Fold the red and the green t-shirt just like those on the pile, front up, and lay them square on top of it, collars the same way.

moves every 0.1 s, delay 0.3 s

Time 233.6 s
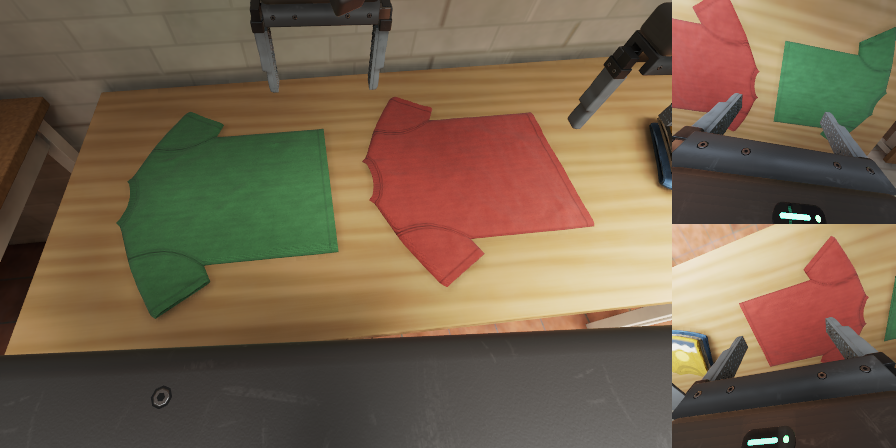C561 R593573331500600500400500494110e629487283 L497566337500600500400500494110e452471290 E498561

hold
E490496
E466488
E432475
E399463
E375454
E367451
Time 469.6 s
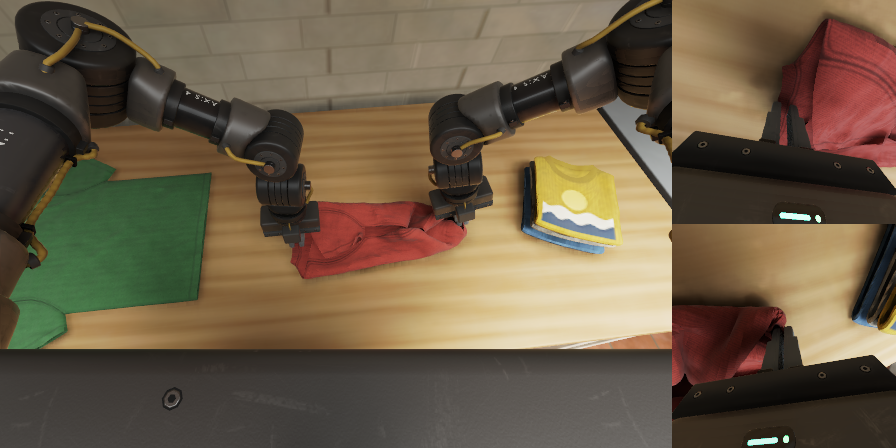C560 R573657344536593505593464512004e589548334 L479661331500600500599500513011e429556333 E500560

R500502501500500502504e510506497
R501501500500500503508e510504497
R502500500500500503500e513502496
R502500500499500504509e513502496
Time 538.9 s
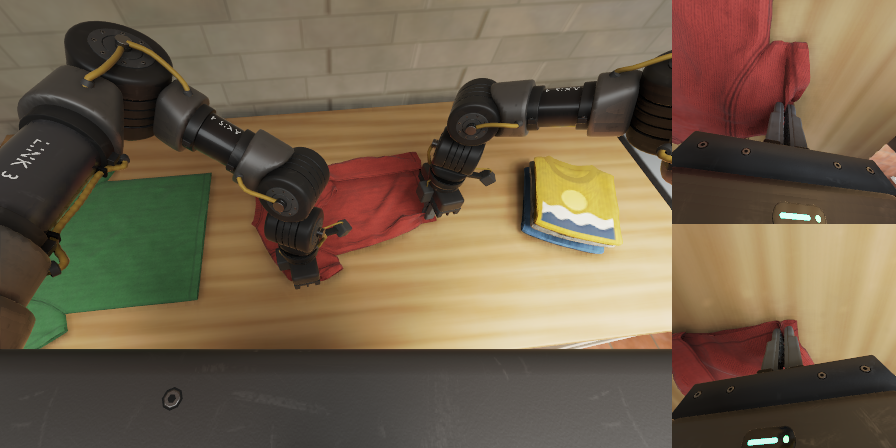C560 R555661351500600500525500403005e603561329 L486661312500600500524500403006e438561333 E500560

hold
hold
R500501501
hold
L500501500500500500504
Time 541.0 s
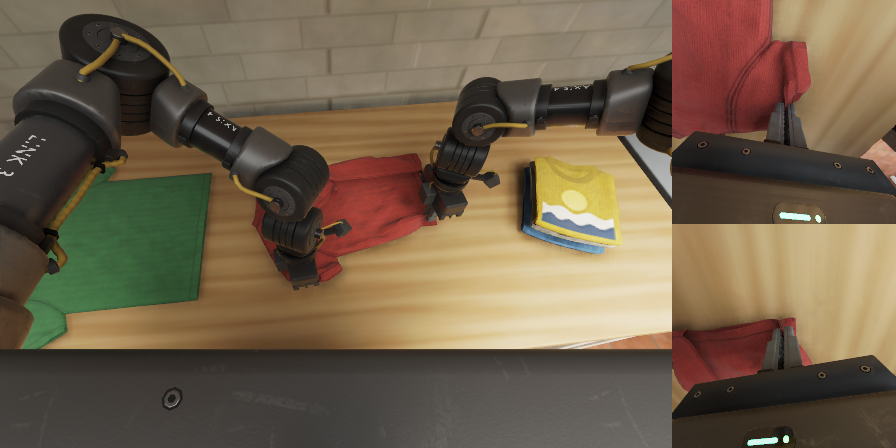C560 R555658347500600500524500403004e605559328 L485658309500600500524500403004e438559333 E500560

R499500487499502500500 L497499492500503500500
R499500486499503500500 L496499491500503500500
R499500486500503500500 L496499490500502500500
R499499485500502500500 L495500490500502500500
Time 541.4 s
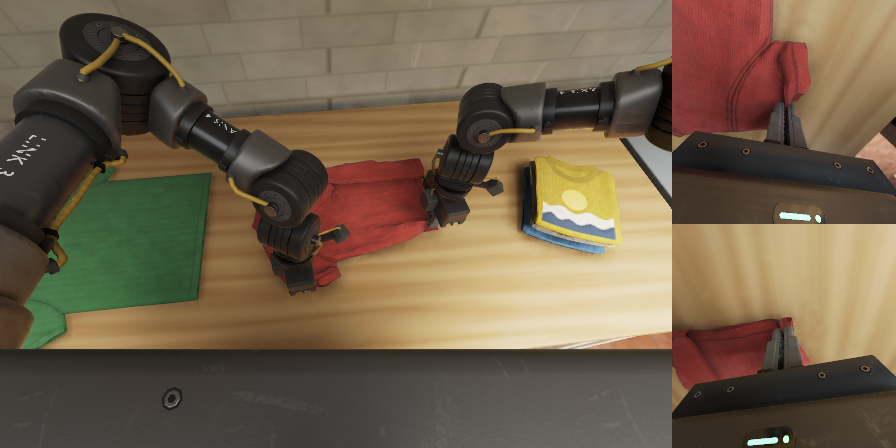C560 R555657342500600500521500402004e606559327 L484657306500600500521500402004e438559333 E500560

R499499485500502500500 L495500490500502500500
R498500485500503500500 L495500489500503500500
R498500484500503500500 L494500488500503500500
R498500484500502500500 L494500488500503500500
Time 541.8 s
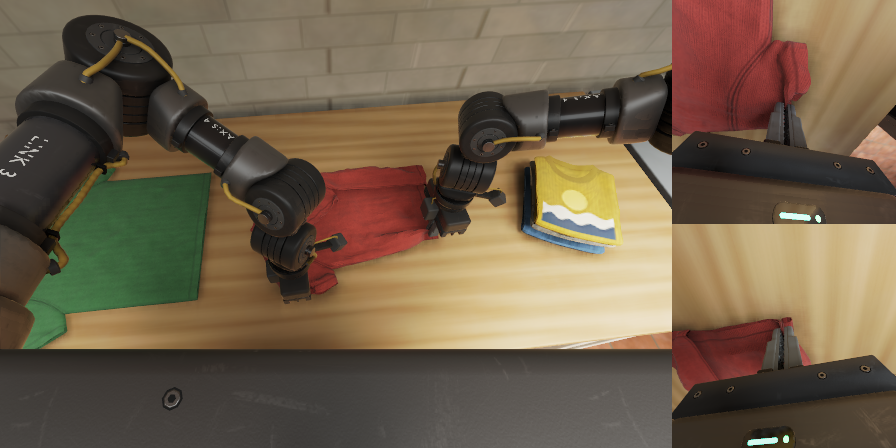C560 R555657336500600500518500402004e608560327 L482657303500600500518500402004e438560333 E500560

R498500483500502500500 L493500488
R497500484500502500500 L494500488500502500500
R498500485499502500500 L494500489500502500500
R498500488499502500500 L495500491e502499501
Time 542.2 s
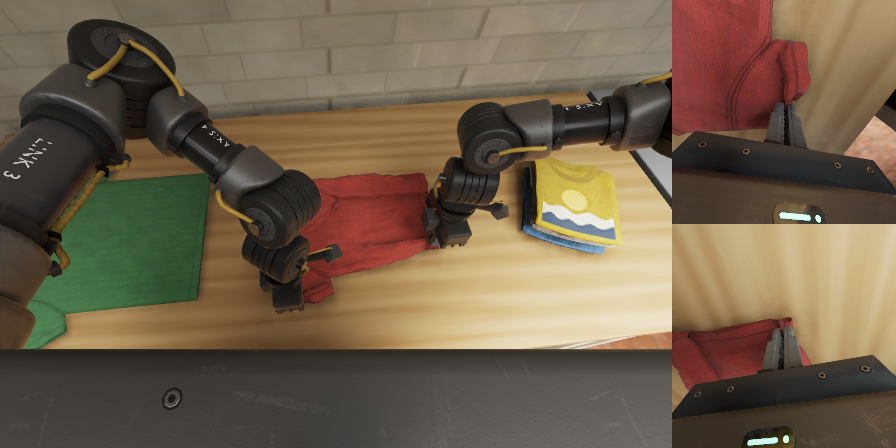C560 R554657330500600500514500401004e608561326 L480657298500600500514500401004e439561333 E500560

R499500490 L496500493500501500500
R499500493 L497500495500501500500
R499500496 L498500497
R499500498 L499500499
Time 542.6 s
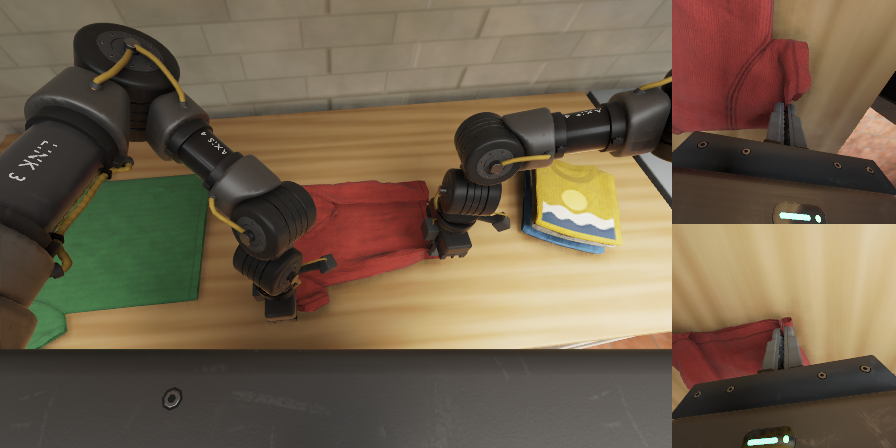C560 R554657324500600500512500401004e608562326 L478657294500600500513500401004e440561333 E500560

hold
hold
hold
R500499500500501500500 L500498500
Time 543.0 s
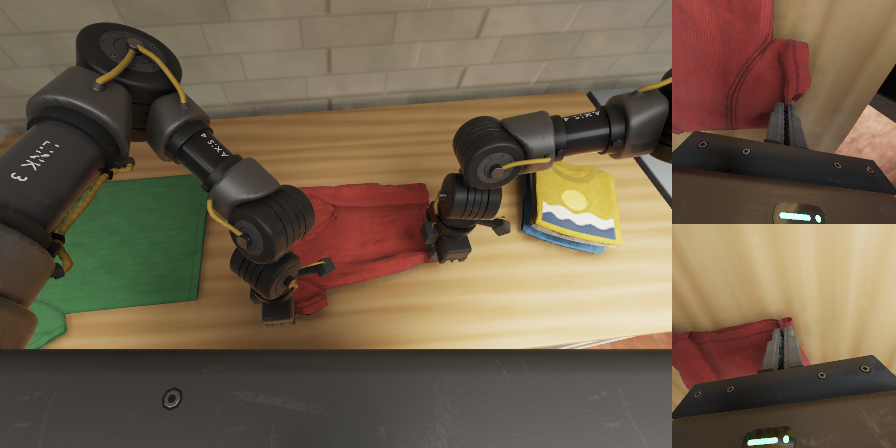C560 R553657323500600500512500401004e608562326 L478657293500600500512500401004e440561333 E500560

L500496500
R500498500 L500493500499501500500
R500497500499500500500 L500490500
R500495501498500500500 L499486502498500500500
R500494501498500500500 L499483504498500500500
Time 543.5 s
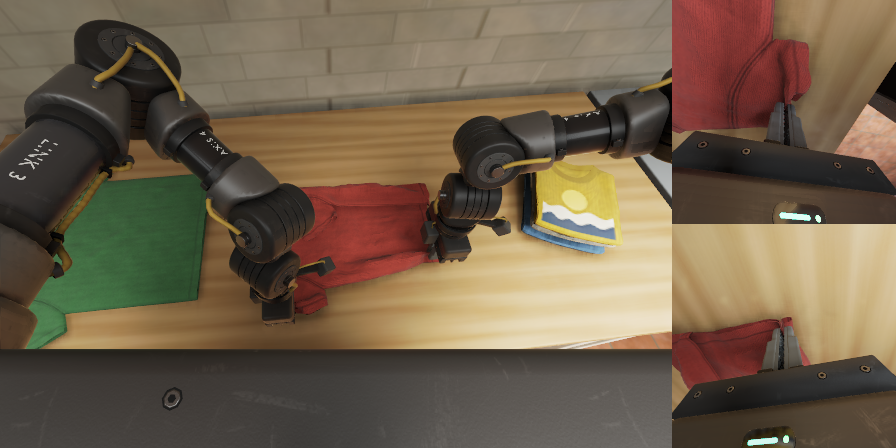C560 R553657323500600500511500401004e608562326 L478656294500600500512500401004e440560333 E500560

R500494502498500499500e498490503 L499480507497500500500
R500493503497500499500 L499477510497500500500
R499493504497500500500 L499476513497500499500
R499493505497500500500 L499477516497500499500
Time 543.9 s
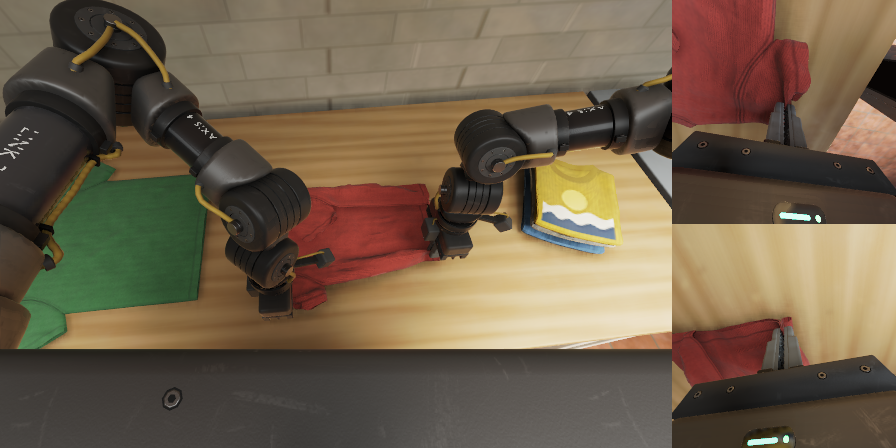C560 R553655324500600497511497401004e608560327 L477649295500600497511497401004e437554334 E500560

R500494506497500500500 L499479519496500500500
R500494506496500499500 L499480522496500500500
R500495507 L498483525497500500500
R499495508497500500500 L498486527497500499500
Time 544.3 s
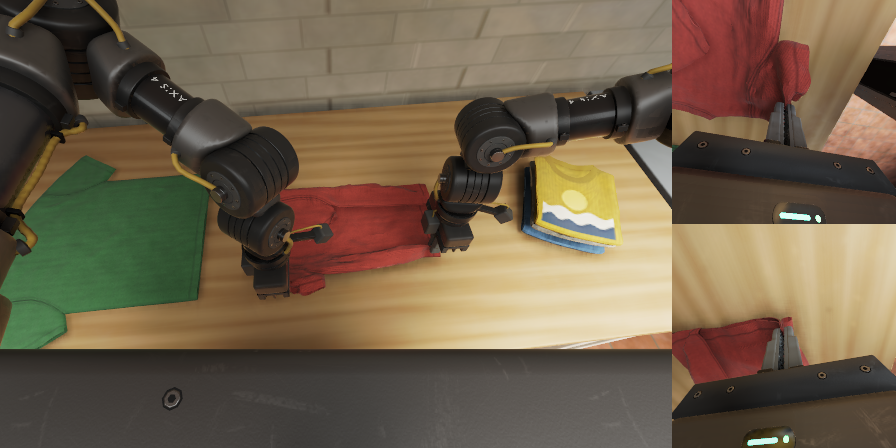C560 R553652326501600493512493401004e607557327 L477640301501600492512492401004e429544333 E500560

R499496508497500500500 L497488528497500500500e485486497
R500497508496500500500 L498490529497500500500e489487497
R500498509497500499500 L498493531498500500500
R500499509497500499500e492494504 L498496532497500499500
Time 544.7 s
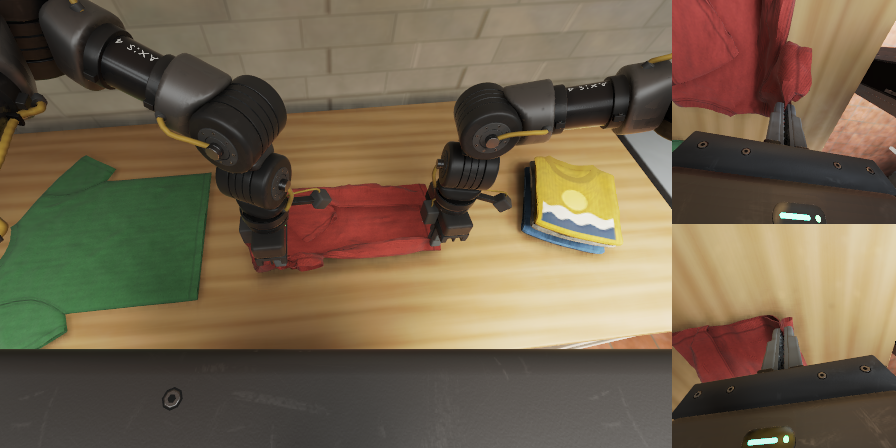C560 R553650329501599488512488401004e606555328 L476634312502599488512488401004e422538332 E500560

R499500510497500500500e490489505 L497499532497500499500
R499501510497500500500e491490504 L497502532497500500500
R499502509497500500500 L497506530497500500500
R500503509497500500500 L499508529497500500500
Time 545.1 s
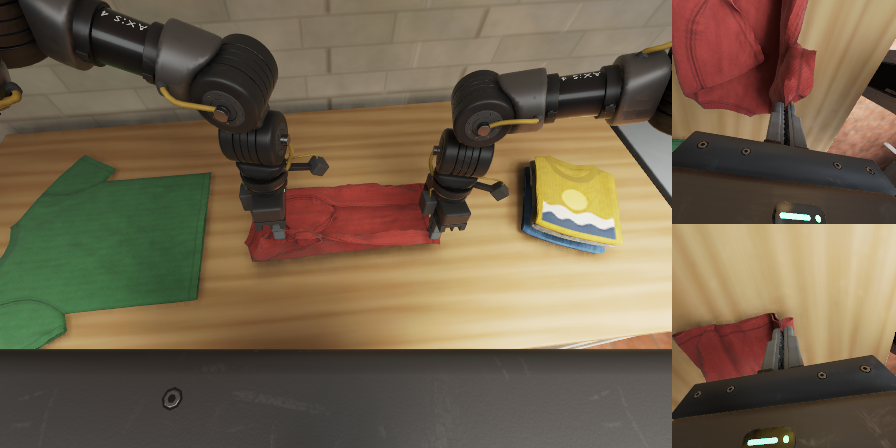C560 R553650332502599484512484402004e603553329 L475632325502599484511483402004e419536331 E500560

R500503509497501500500 L499510529497500500500
R500505508497501499500 L498513528498500500500
R499505507497500499500 L497516526498500499500
R499506506497500499500 L498518523497500499500
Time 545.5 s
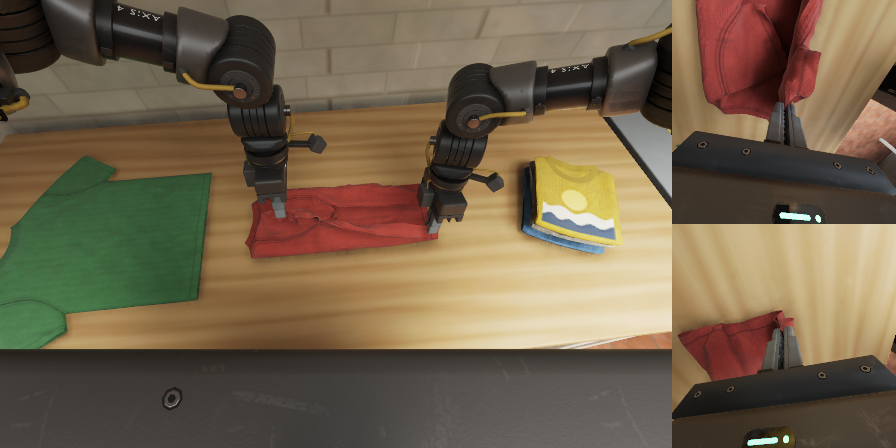C560 R553651336502598480511480403004e600553330 L474635336502598479511479403004e421538332 E500560

R500506506497500500500 L498520520497500500500
R500507505497500500500 L499521518497500500500
R500508505497500500500 L500523515498500500500
R500508503497500499500 L500523513498500500500
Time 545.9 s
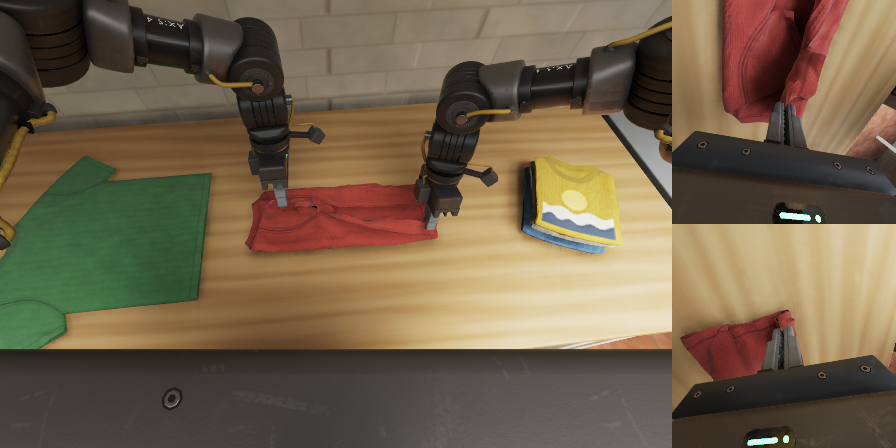C560 R552653339503597476511476404004e597554332 L473642346503597475511475404004e427543333 E500560

R500507502497500499500 L499522509498500500500
R500506501 L499519505498500499500
R500505501498500500500 L500515503498500499500
R500504501 L500512501
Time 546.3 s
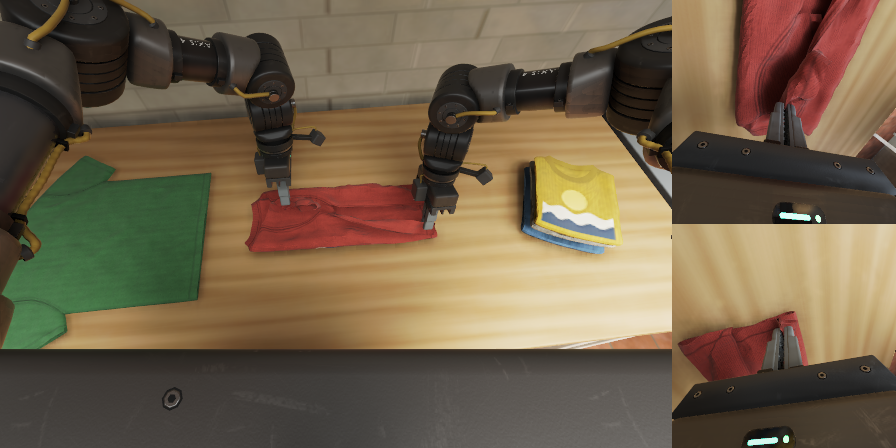C560 R552656340503596472511472405004e593557332 L472651351503596472511471405004e433551334 E500560

R500503500499500500500 L500509500
L500505500
L500502500499500500500
hold
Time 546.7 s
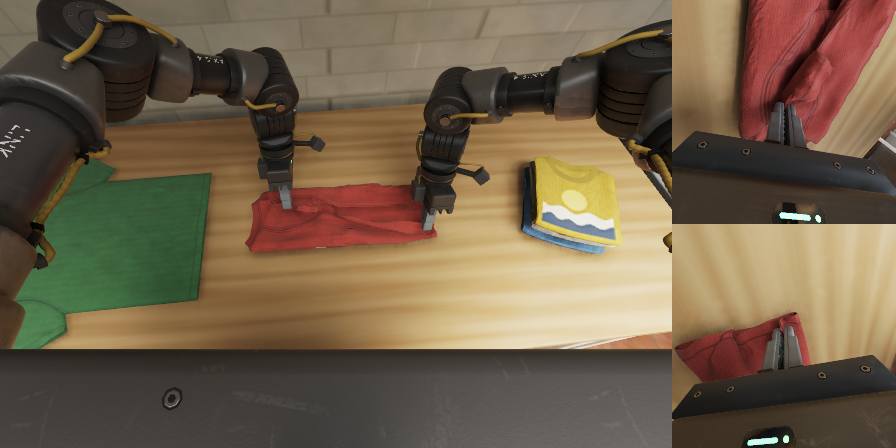C560 R552658341503595470511470405004e592558333 L472657352504595470511470405004e435555334 E500560

hold
hold
hold
L500500499
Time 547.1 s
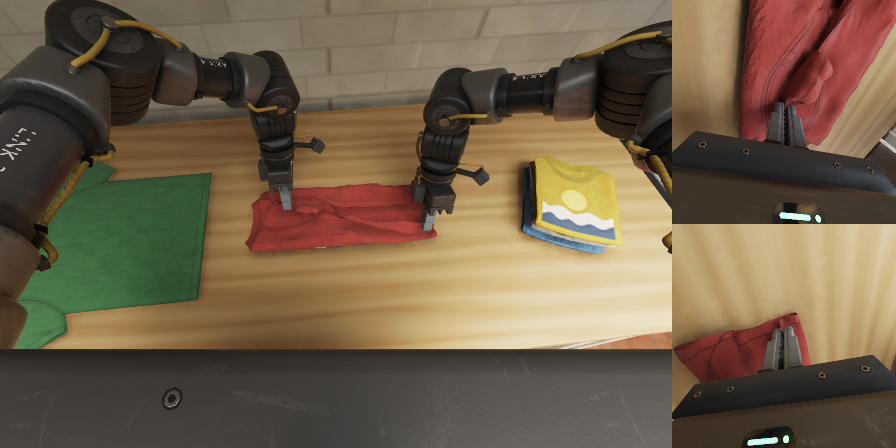C560 R552658341503595470511470405004e591558333 L472657352504595469511469406004e436556334 E500560

L500500498501500500500
R500501499501500500500 L500500496
R500501499502500500500 L500500494502500500500
R500501499503500500500 L500501493503500501500
R500501500503500500500 L501501492503500501500
R500501500504500501500 L501501494503500500500
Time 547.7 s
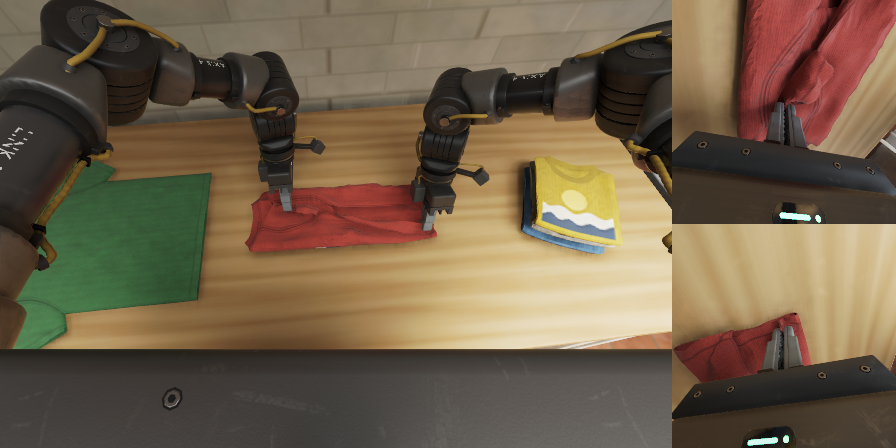C560 R552658341503596471511470405004e592558332 L472657351504595470511470405004e434555334 E500560

R501501501504500501510 L501500497504500500510
R500501501503500501505 L500500499504500500505
R500501501503500500508 L500500500503500500508
R500501501503500500500 L499500502503500500500
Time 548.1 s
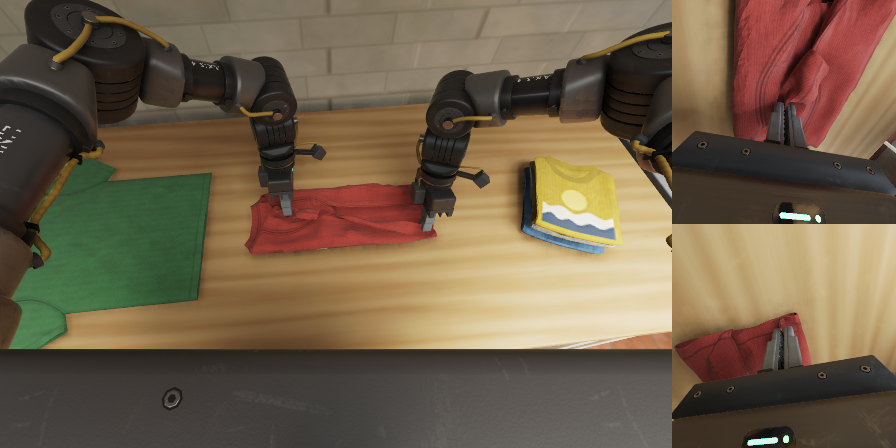C560 R552659341503597475511475404004e595558332 L473658349503597475511475404004e431555333 E500560

R500500502503500500508 L500500502503500501510
R499499503503500500500 L500500503503500501500
R499500503503500500505 L500500503503500500506
R500500504503500501500 L499500503503500500500
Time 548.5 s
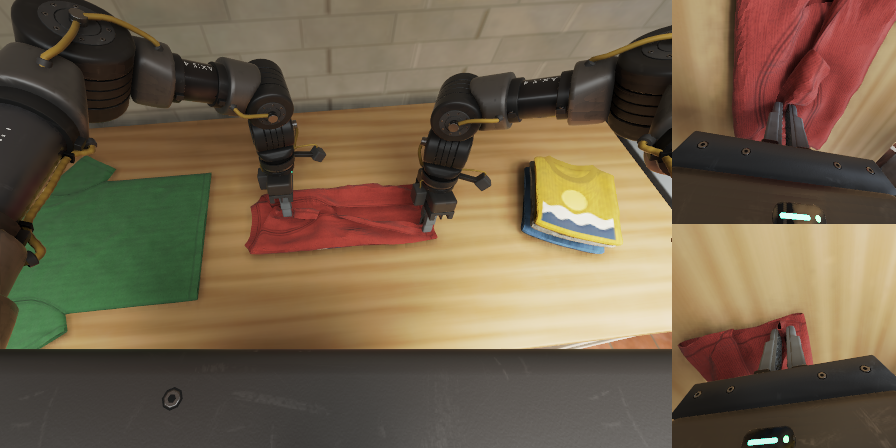C560 R552659341502598479511479403017e596558331 L473658349503598480511479403016e429554333 E500560

R500500504503500501504 L499500504503500500503
R500500504504500500500 L500499504503500500500
R499500504504500500500 L500499505504500500500
R499500505504500500500 L499500506504500501500
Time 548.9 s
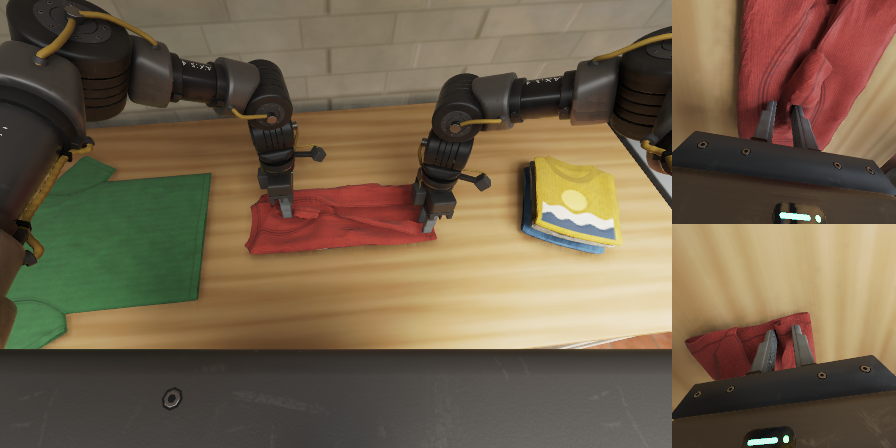C560 R552659343502599483511483402026e597558331 L472658350502599484511483402026e429554333 E500560

R499499506504500501500 L499500507504500501500
R499500507504500501500 L499500509504500501500
R499500508504500501500 L499499510504500500500
R499500509504500500500 L499500511504500500500
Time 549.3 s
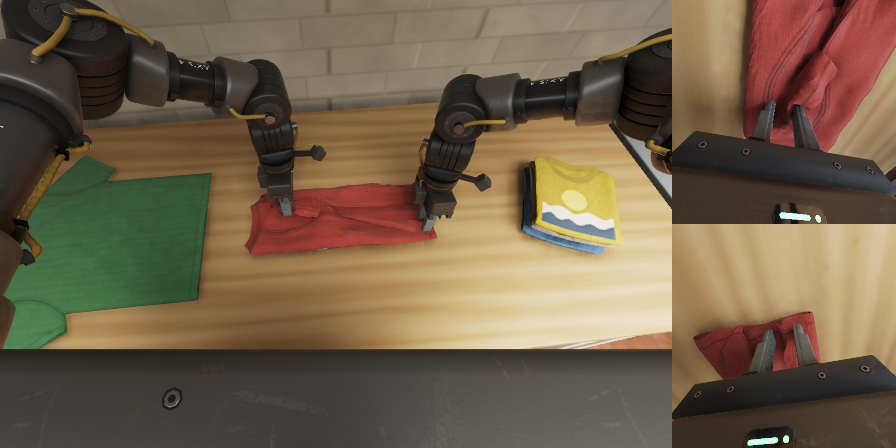C560 R552659345502599489511489401026e598557331 L472658352501599488512488401026e429553333 E500560

R499500509505500500500 L499500511505500500500
R499500508505500500500 L499500511505500501500
R499499507504500501500 L499499510504500501500
R500498507503500501500 L499498509503500500500
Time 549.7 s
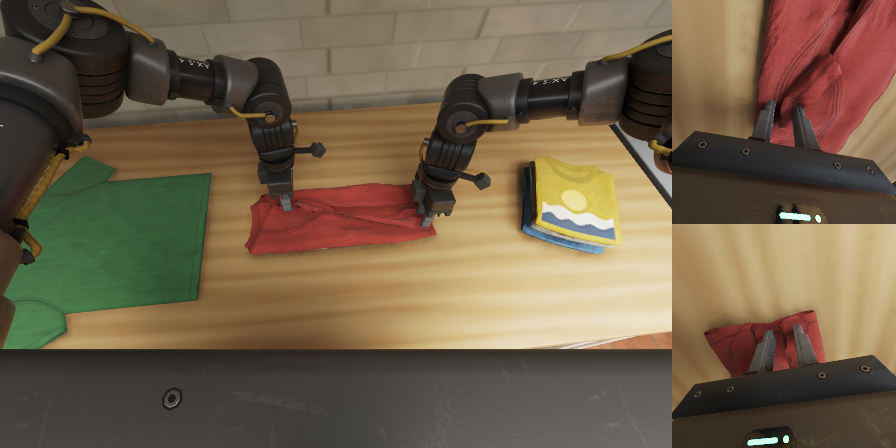C560 R551659348501600494511494401027e598557331 L472657356501600494512494401026e429553333 E500560

R500497506502500500503 L499497508502500500504
R501493505 L498493508
R501487505501500500506 L498488507501500500506
R502483505e503486500 L498483506
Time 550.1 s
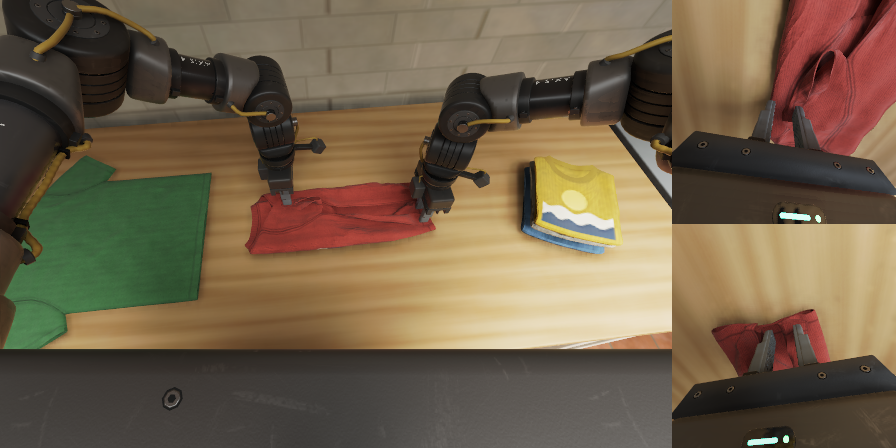C560 R551658351500600499512499401026e599557331 L471657360500600499512499401026e429552333 E500560

R502480504500500500500e502483500 L499480506500500500500
R502480502e501484501 L499480506
R502480501500498500505 L499481506500498500505
R503482499500493500500 L500482506500493500500
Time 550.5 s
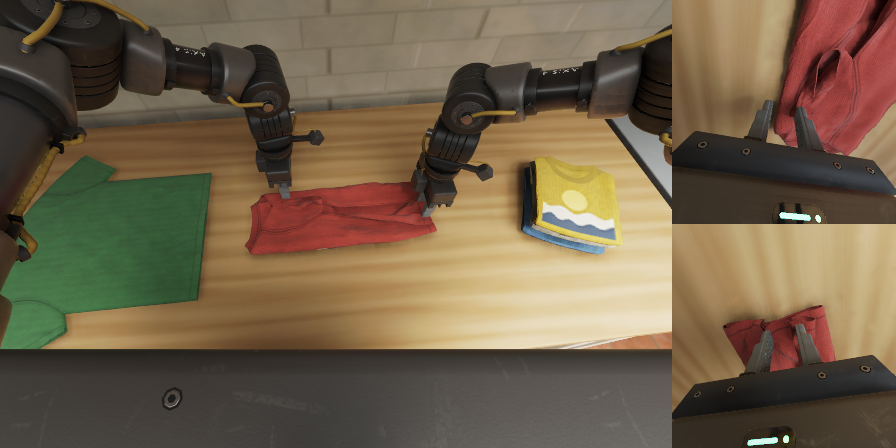C560 R552653353500600501511501401032e599552331 L471652363500600500512500401032e428548333 E500560

R504483498500487500500 L501482505500487500503
R506483495500484500500 L503481506500484500500
R507483493500483500505 L505481505500483500503
R508483491500483500500 L507481505500483500500
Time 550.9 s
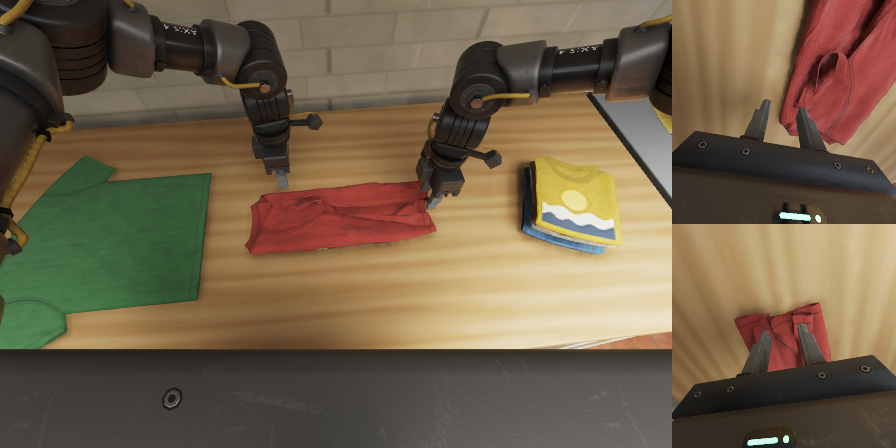C560 R553646353500600500518500402037e601546330 L470644366500600500518500402040e428543333 E500560

R508483490500483500500 L507482505500483500500
R508485489499485500500 L507483505500485500500
R506487490499487500503 L506485504500488500500
R505491493500492499500 L505489502500492500500
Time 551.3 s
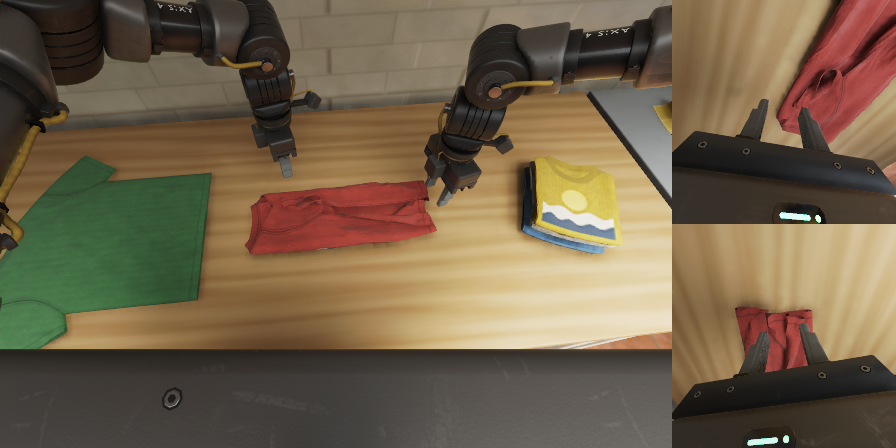C560 R555639350500600501540501408042e606541328 L472637368500600500540500408043e429540333 E500560

R503494495500495500500 L503494501500495500503
R501497497 L501498500500497500500
R500499499500499500500
L500500500
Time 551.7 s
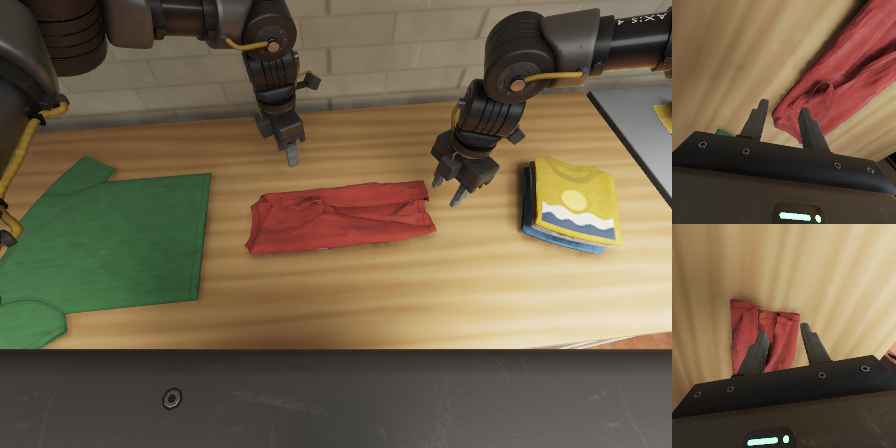C560 R558634347500600500554500416045e608538326 L474631369500600500554500416043e431538333 E500560

hold
hold
hold
hold
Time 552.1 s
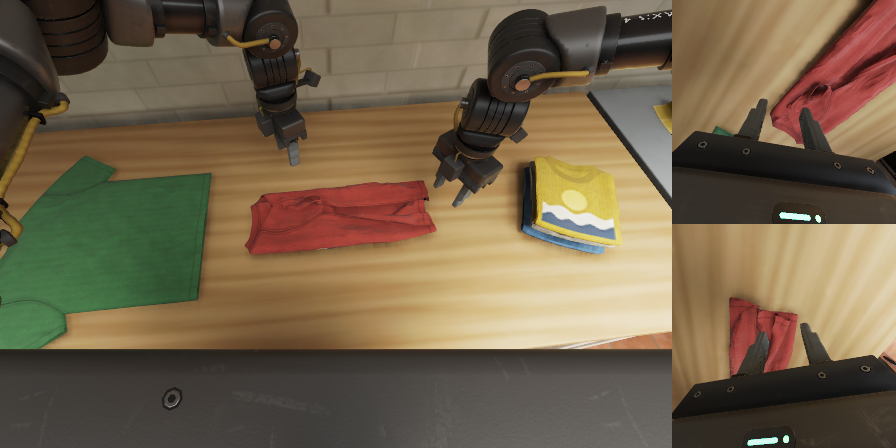C560 R558634346500600500555500417045e609537326 L475631369500600500555500417046e431538333 E500560

B500500505
B500500518
L499500500 B500500537
R497499500 L497500500 B500500553
R496499501 B500500563
L497500500 B500500566
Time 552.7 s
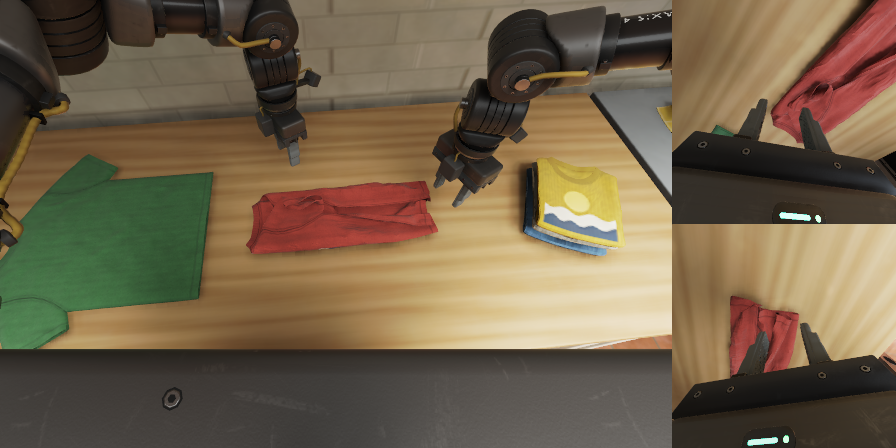C560 R558634346500600500555500417045e606537328 L474631369500600500555500417046e428538332 E500560

B500500561
B500500548
B500500532
R502500499
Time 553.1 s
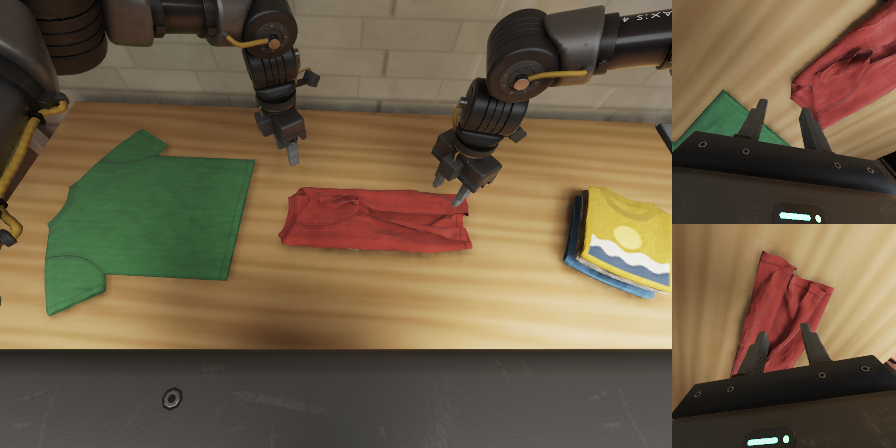C560 R558634347500600500555500417045e607537328 L474631369500600500555500417046e429538331 E500560

R503500499 L503500500
hold
hold
hold
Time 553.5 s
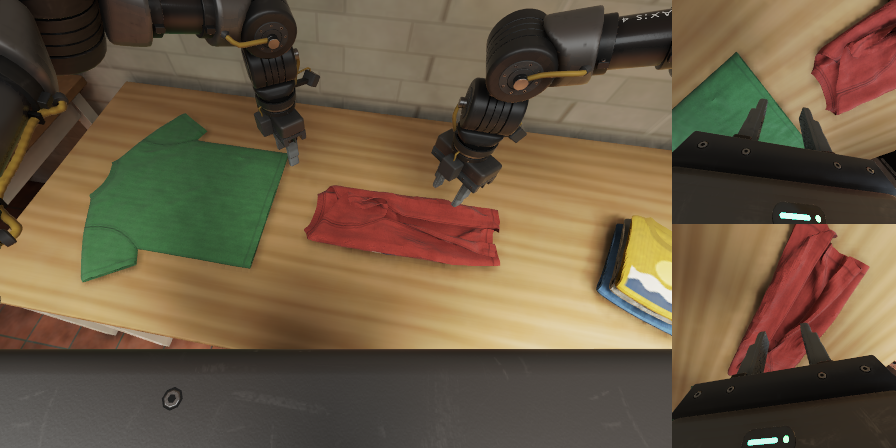C560 R558634347500600500555500417045e609537326 L475631369501600500555500417046e431538333 E500560

hold
R498500499 L500500500
R498500499500499500500 L501500500500499500500
R496500497501498499500 L503501500499498500500
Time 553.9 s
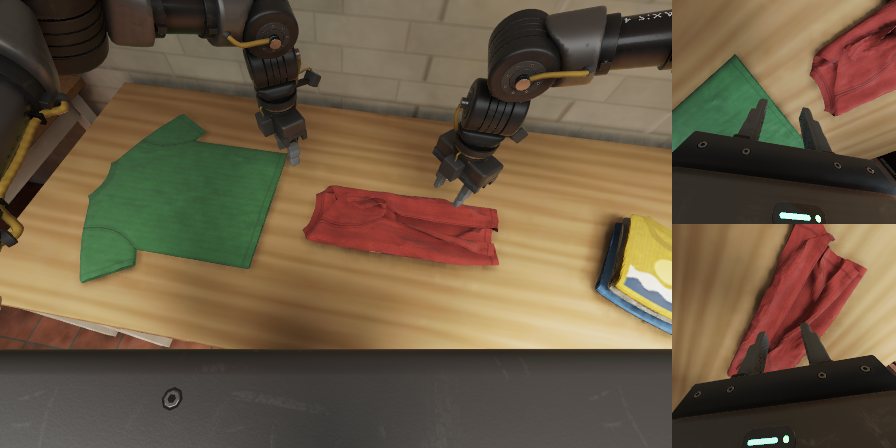C560 R558634346500600500555500417045e609537326 L475631369500600500555500417046e431538333 E500560

R493500496501497499500 L503501501499496500500
R489500495501496499500 L504502502499495500500
R487500494501495499500 L505503502499494500500
R484500493502493498500 L507504501499493501500
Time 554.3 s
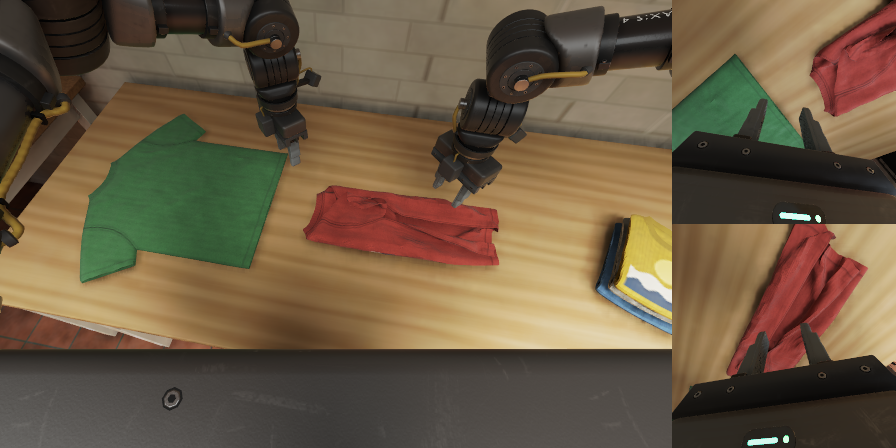C560 R557634346501600501557500418045e607537327 L475631370500600499557499418046e432539333 E500560

R482501492502492498500 L508504501498492501500
R480501491502492498500 L508504502498490501500
R477501490502491498500 L509505503498489501500
R475501490503490497500 L510506502498488501500
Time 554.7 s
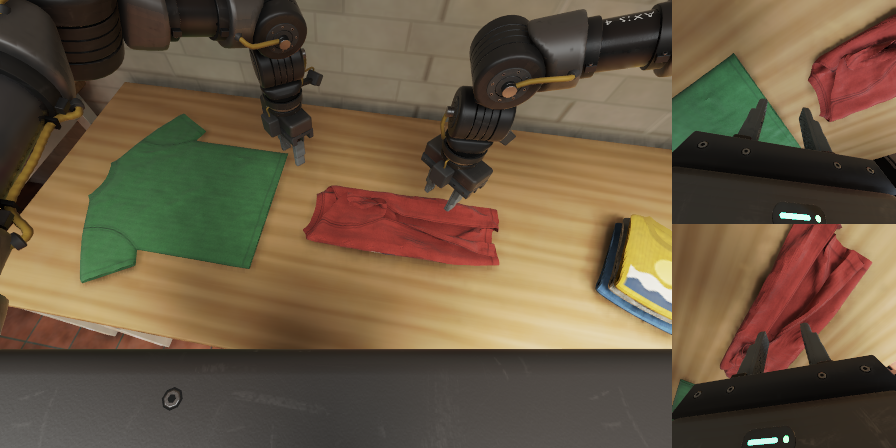C560 R552634343503600503563501422045e601537329 L478633370500600498564499423046e436541334 E500560

R474502490503489497500 L510506502498488501497
R474502491503489497500 L509506501498487500500
R474503491503489497500 L510506500497487500500
R474503492503489497500e464498506 L509507500497487501500e519504499
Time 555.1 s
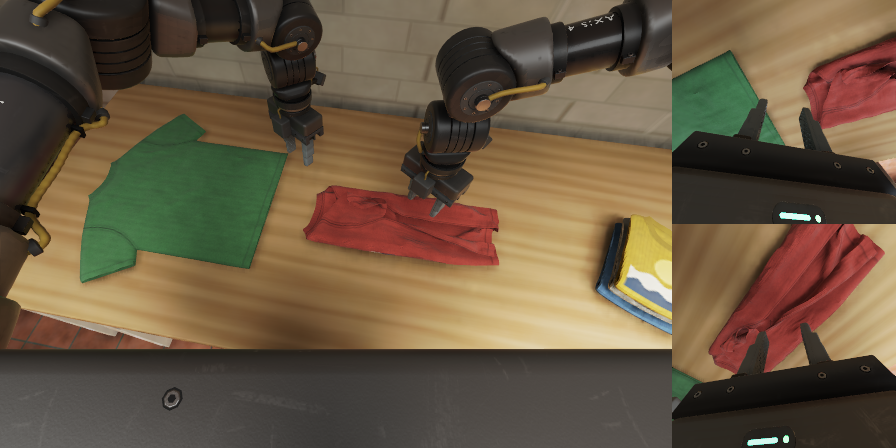C560 R542634339505600507573501431045e591537333 L481635371499600495575497434046e443544334 E500560

R475503493503489497497e466497505 L509507500498488501500
R475503494503489497500e462493503 L508506500498488501500
R476504494503489497500e460490501 L509507499497487501500
R475504495503489497500 L508507499497487501500
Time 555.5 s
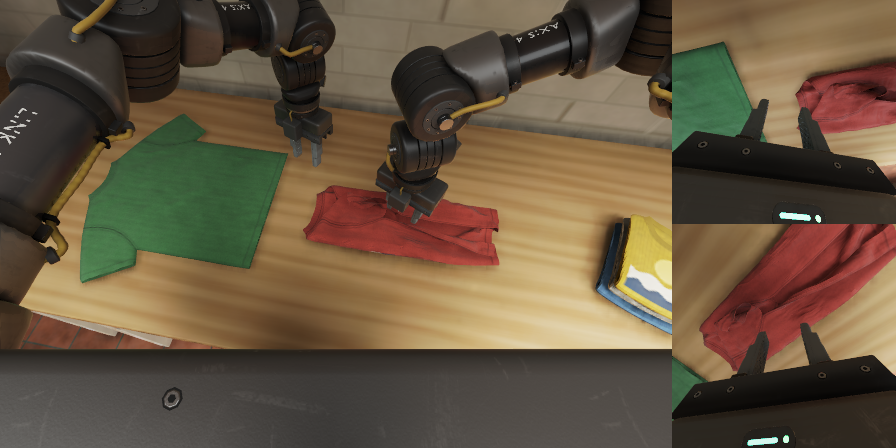C560 R532636336508599512582501443045e577537335 L485638372500600490586495449043e450547333 E500560

R476504496503489497500 L508508499498487501500
R476505497503489497500 L508507499498487501500
R477505498503489497500 L508508498498488500500e512506498
R477505499503489498500 L508508498498490500500e511506497
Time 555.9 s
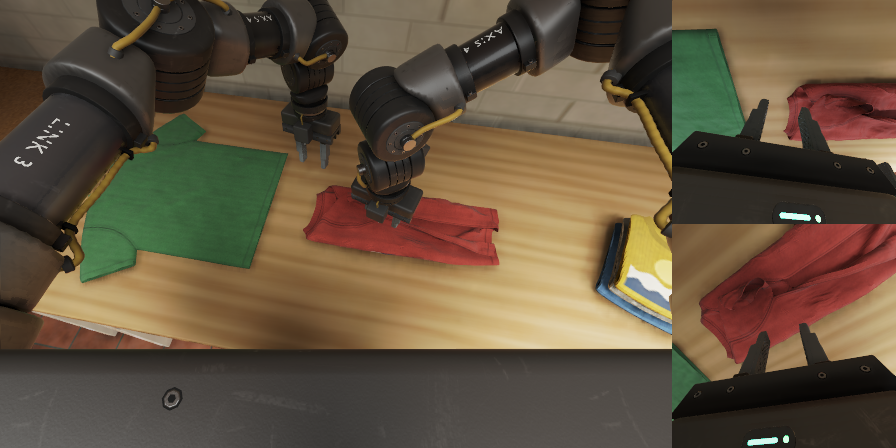C560 R522637333510598518590499456042e562535335 L489640371501599487593495465043e457551332 E500560

R477505499503489498500 L506507498498492500500e510507497
R477506500503489497500 L507509497499495500500e508509498
R478505502503489497500 L506508498
R478507502502493498500 L506509497500500499500
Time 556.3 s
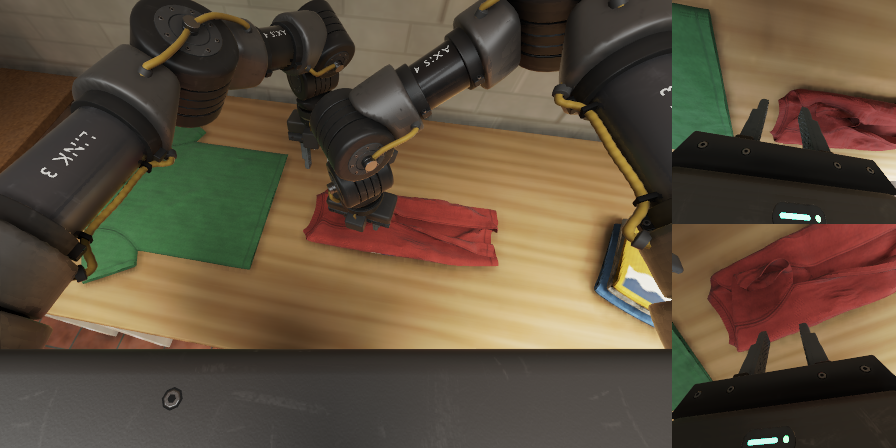C560 R513640333510597523596497471042e550538334 L492644371502599484598494480043e462555331 E500560

R478509502501496499500 L505508496
R479511503500499499500 L505508495
R479513503 L505509495500500499500
R479514503500500499500 L505510494
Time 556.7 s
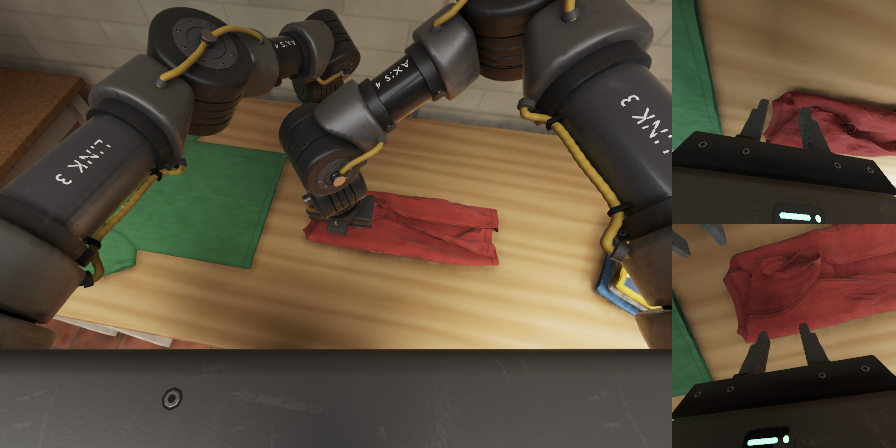C560 R504642333510596528598494482042e540540332 L494647370504599484598494483043e463557330 E500560

R481514503500500499500 L504509494
R484514502500500499500 L503507495500500499500
R485513502 L503506495
R487511502 L502506496
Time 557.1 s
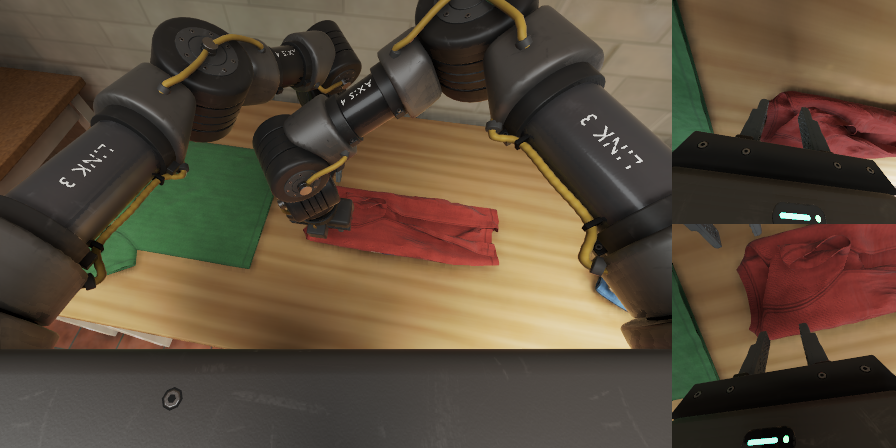C560 R496647334512595528598493483042e532545329 L496651368505599483598493483043e462559330 E500560

R489509502500500500500 L502506495
R492508502500500499500e495512497 L502504497
R494506501e497513498 L501503497
R496504501e499510499 L501502498
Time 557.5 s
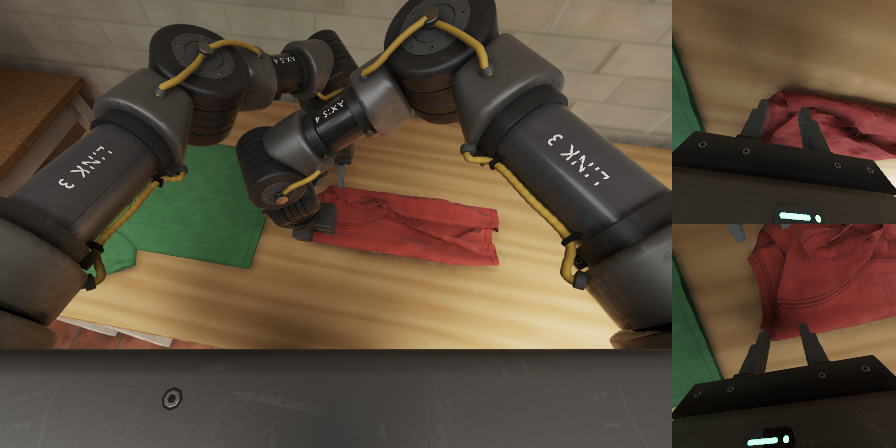C560 R490652335513595527598492483042e527550327 L497654366505598483598492483043e461561330 E500560

R497503501
hold
L500500500
hold
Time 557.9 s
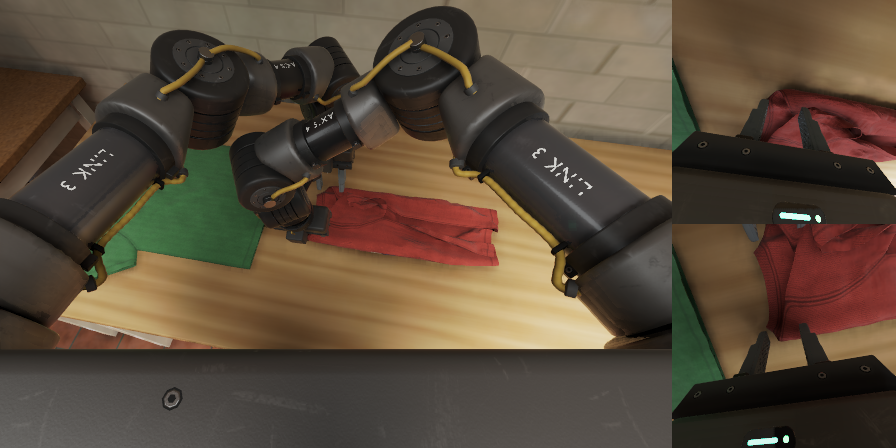C560 R488655336513595527598491483042e526554326 L498655365505598483598492483043e461562330 E500560

hold
hold
R501500499 L501500500
R501501499500500501500 L501501500500500500497
R503503499500500502500 L503503500e505499500
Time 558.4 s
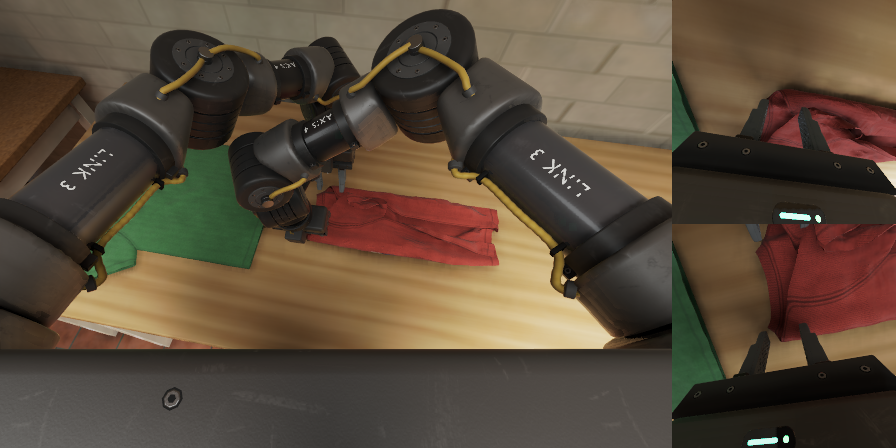C560 R487655336513595527598491483042e526554326 L498655365505598483598492483043e461562330 E500560

R504504499500500502497 L504504500500500501500
R505505499501500502500 L505504500500500502500
R505505498501500503500 L506505500
R505505498 L506505500500500502500
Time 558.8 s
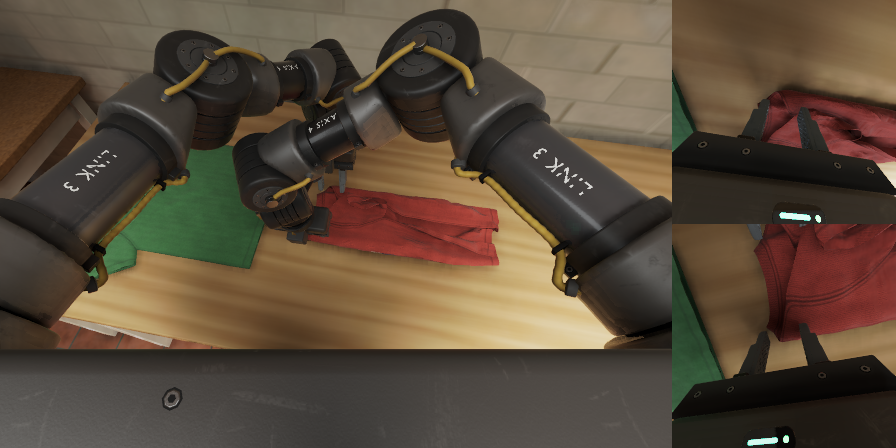C560 R488656336512595527598493483042e528555327 L499656365505598483598492483040e463561330 E500560

R504504499500500503500 L505505501
R504504499500500503500 L505505500501500502500e511502496
R503503500501500503500 L506506498e509502497
R503504499 L503503500501500501497e507502498
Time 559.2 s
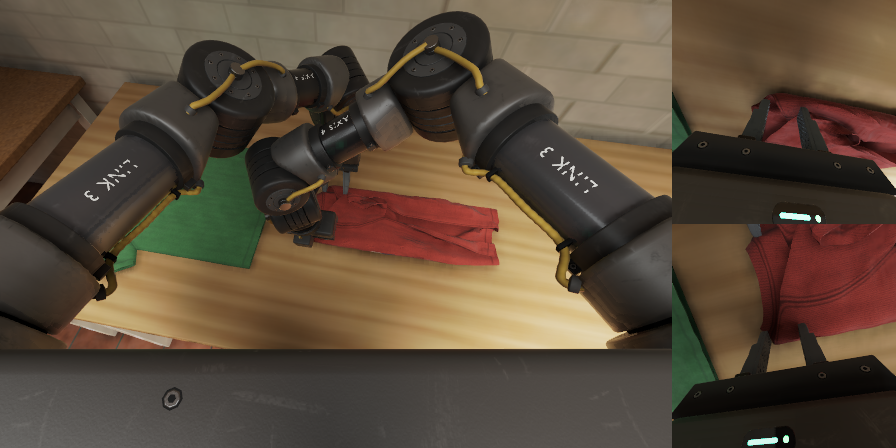C560 R490658335508596528598496483039e531556329 L500657366502599483598495483040e469564327 E500560

R502502500500500501500 L503502500e505503497
R501501500500500501500 Le504502499
hold
hold
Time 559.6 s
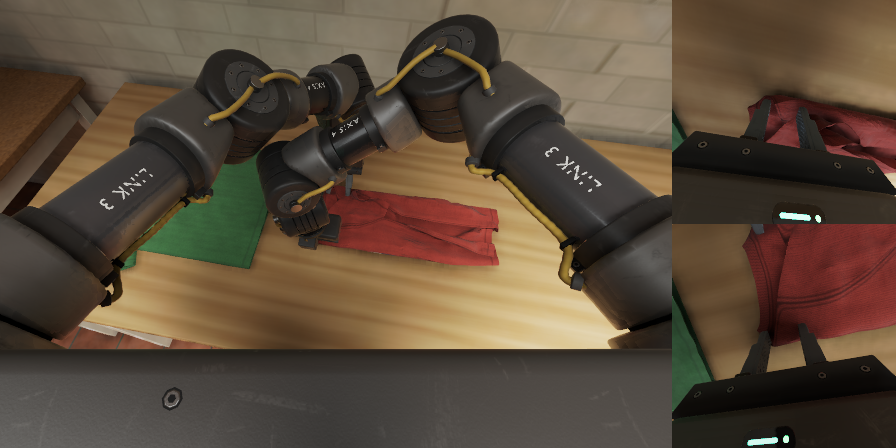C560 R491659335506596529599499483039e534557330 L502659365501599484598496483037e472565326 E500560

hold
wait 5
R500501500 L500501500e500499502
L500502500e500499502
Le500500501
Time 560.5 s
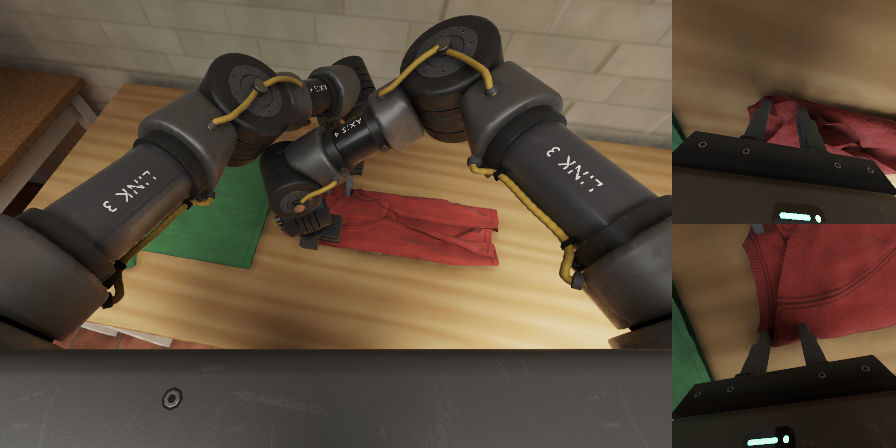C560 R491660335505596529599500483039e534557330 L502660365501599484598496483037e473565326 E500560

R500501500
hold
hold
hold
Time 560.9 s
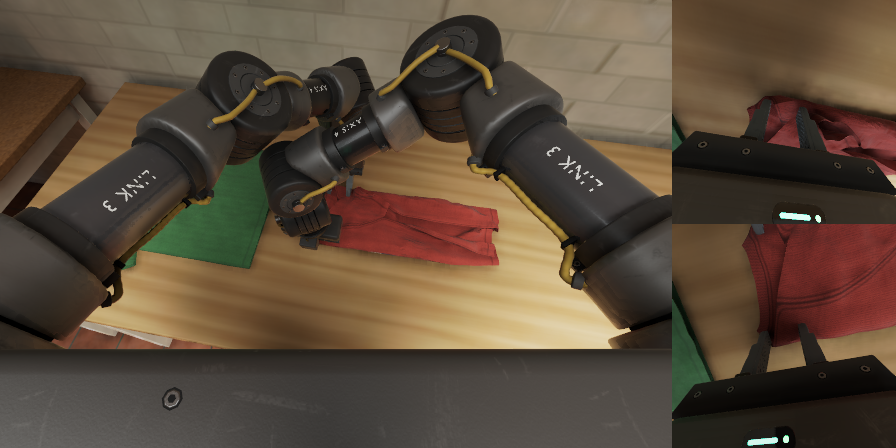C560 R491660335505596529599500483039e534557330 L502660365501599484598496483037e472565326 E500560

hold
hold
L500501500
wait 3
L500502501e502500500
R501501500500500500495 L500502500500500500495e502499501
L501502500e502499501
R502502499 L502502500500500501495e503497500
